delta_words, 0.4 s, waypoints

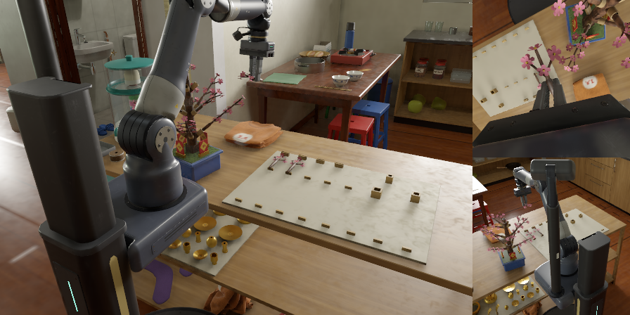R 55 327 1272, -8 99 -10, -80 0 61, 10. Base. Camera 1449, -1 44 90, 100 3 0

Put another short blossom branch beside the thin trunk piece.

R left 40 up 30 away 11 tipnear 5 ccw 38 tipleft 1 close 10 B500500500
